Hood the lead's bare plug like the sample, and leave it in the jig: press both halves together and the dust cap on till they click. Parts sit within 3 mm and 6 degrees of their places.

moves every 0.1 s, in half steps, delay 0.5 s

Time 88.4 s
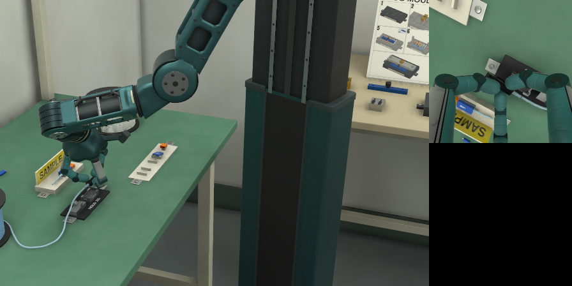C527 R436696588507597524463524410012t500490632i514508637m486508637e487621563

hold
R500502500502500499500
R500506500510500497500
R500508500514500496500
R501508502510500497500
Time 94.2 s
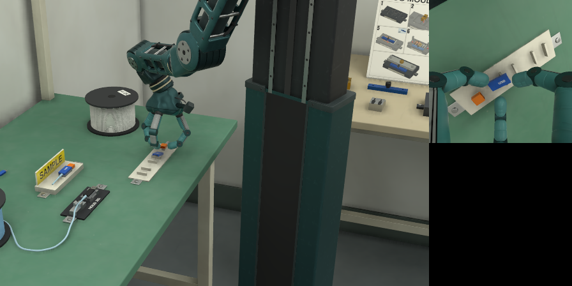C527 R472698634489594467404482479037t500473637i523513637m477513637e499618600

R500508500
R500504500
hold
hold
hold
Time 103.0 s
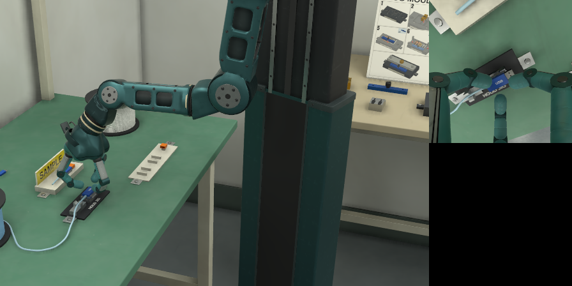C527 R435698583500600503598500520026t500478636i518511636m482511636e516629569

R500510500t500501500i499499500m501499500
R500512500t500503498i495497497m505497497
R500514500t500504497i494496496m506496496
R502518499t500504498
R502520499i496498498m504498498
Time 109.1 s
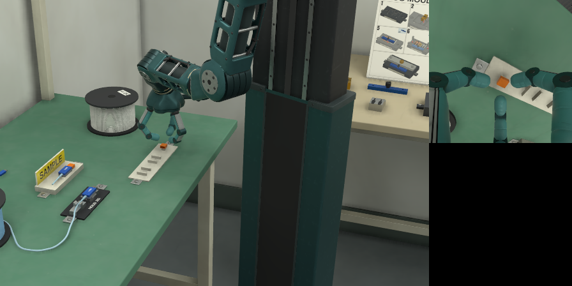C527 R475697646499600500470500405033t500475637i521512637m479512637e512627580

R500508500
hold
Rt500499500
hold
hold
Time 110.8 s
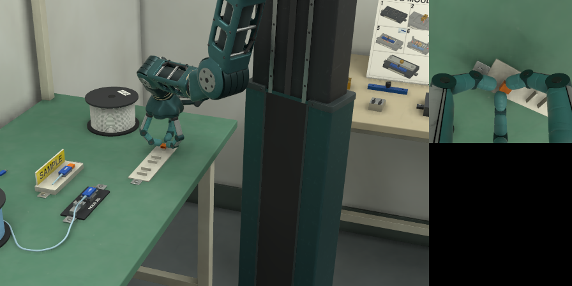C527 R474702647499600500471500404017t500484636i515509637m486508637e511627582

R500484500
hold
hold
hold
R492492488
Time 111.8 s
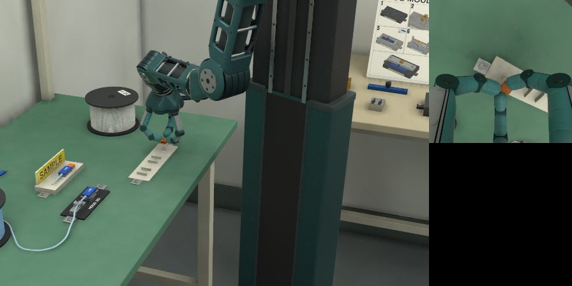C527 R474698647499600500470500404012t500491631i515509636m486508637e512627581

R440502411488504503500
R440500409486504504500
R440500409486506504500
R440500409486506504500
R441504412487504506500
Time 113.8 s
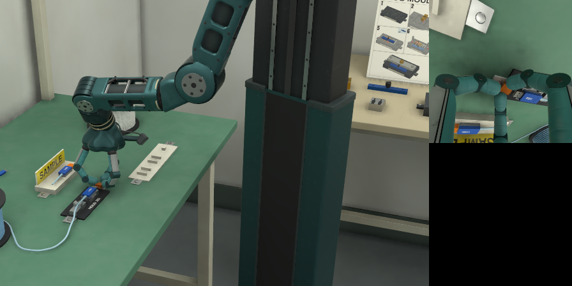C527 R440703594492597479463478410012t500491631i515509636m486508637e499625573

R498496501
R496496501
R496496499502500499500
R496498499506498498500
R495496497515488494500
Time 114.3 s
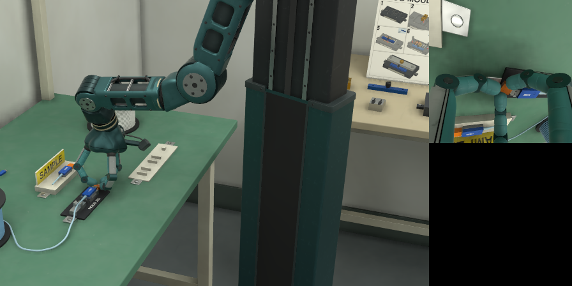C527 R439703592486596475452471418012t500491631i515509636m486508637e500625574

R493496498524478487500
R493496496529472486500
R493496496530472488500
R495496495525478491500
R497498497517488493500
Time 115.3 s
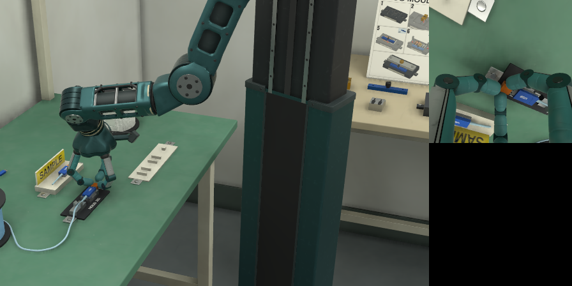C527 R438701592500600499471499404012t500491631i515509636m486508637e495624570

R501500496
R500500492500502500500t500503497i482490486m517490485
R500500492t500504497i482489485m518490485
R500500494
Rt500501500
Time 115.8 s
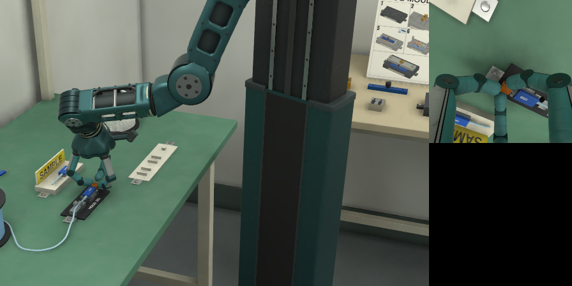C527 R438701592501600502472502404012t500491631i515509636m486508637e495624569

R501500498
R499500498
R499500496
hold
hold
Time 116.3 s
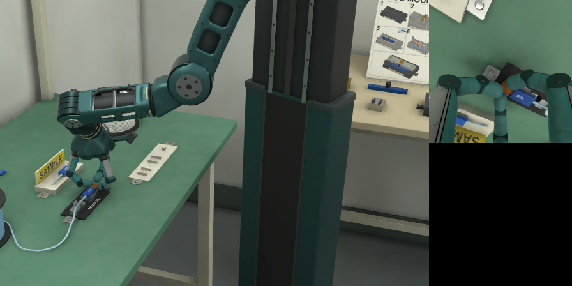C527 R438701591501600502471502404010t500494629i516509636m486508637e494624569

R498500494
R498500492i482490486
R497500488
R496500486
R496502485
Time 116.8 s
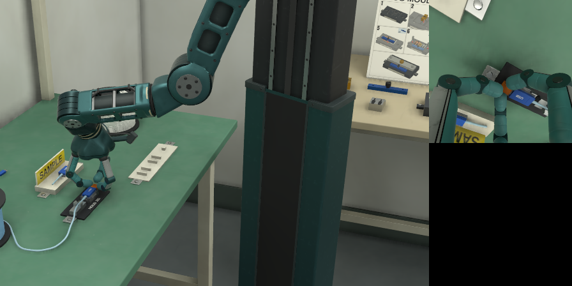C527 R438701591501600502471502404010t500494629i516509636m486508637e494624568

R496502485
hold
hold
R497500490
R499500496
R500500500
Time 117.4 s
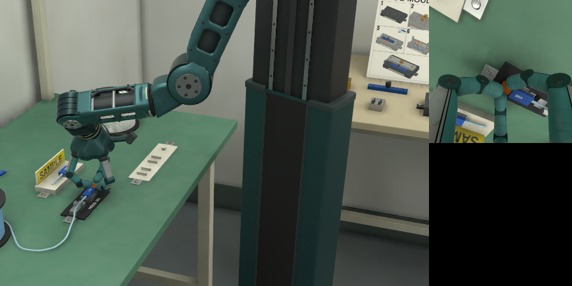C527 R437701590502600502471502404010t500494629i516509636m486508637e494624568

R501500502
R501500504
R501500504
hold
R501498502t500499500
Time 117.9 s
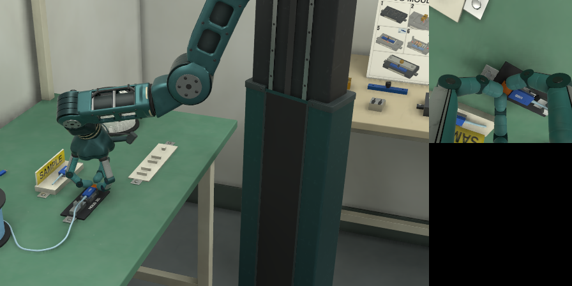C527 R437701590501600502471502404010t500494629i516509636m486508637e494624568

hold
R501500502
Rt500501500i481489485
hold
R500500500t500501500i482489485
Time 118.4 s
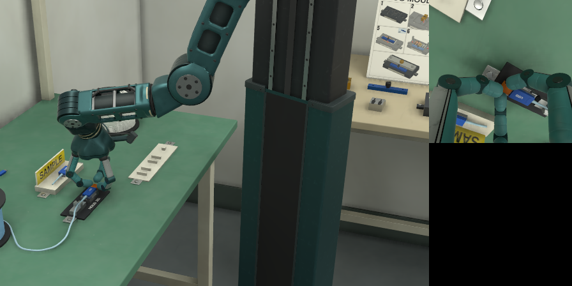C527 R438701591501600502471502404010t500494629i516509636m486508637e494624568

R499500498t500495502i487493490m512493490
R499500496t500488506i497498497m501499497
Rt500484507i504502500m494503500
R499498498t500487505i505503500m493504500
R497490497i506504501m493504501
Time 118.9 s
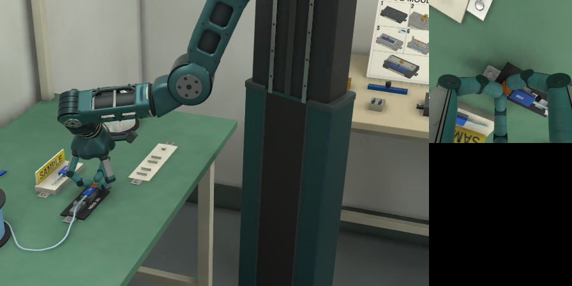C527 R438701591501600502471502404010t500494629i516509636m486508637e495624569

R496478495i503502501m497502501
R492466494
R490458492
R487450489
R486446487
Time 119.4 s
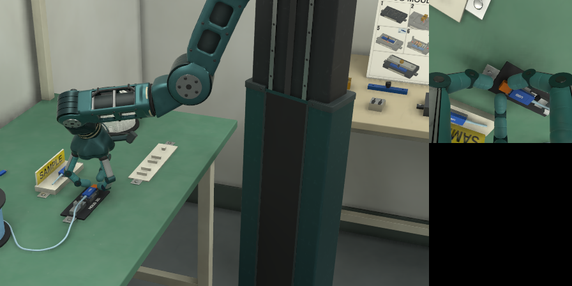C527 R437701591501600502471502404024t500479636i517510636m483510636e494624568

R489452489
R490462492
R495478495499500498500
hold
hold
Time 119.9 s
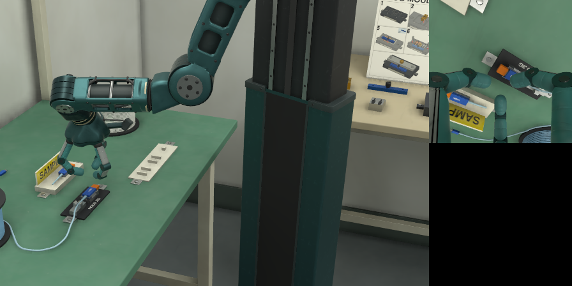C527 R435691588501600502471502404031t500477636i521512637m479512637e495624568

hold
hold
hold
hold
hold
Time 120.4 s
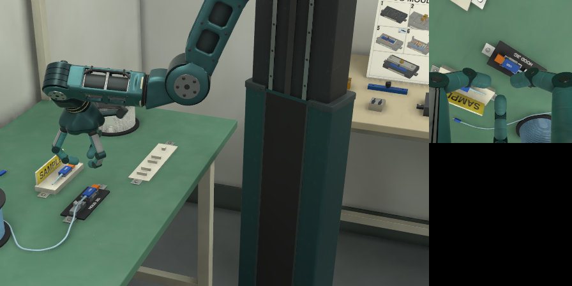C527 R433684587502600502471502404031t500477636i521512637m479512637e493623567

hold
hold
hold
hold
hold
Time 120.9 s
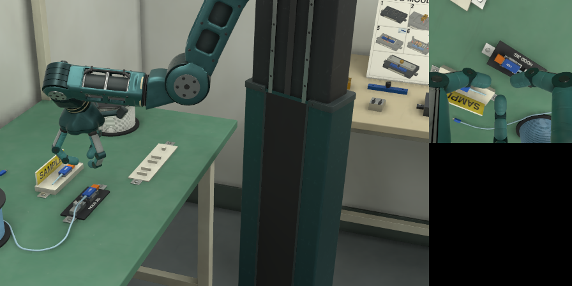C527 R433684587502600502471502404031t500477636i521512637m479512637e493623567

hold
hold
hold
hold
hold
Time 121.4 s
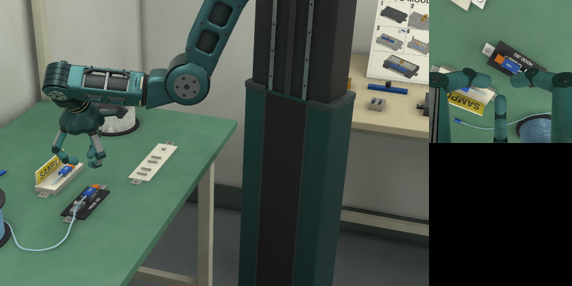C527 R433684587502600502471502404031t500477636i521512637m479512637e493623567

done
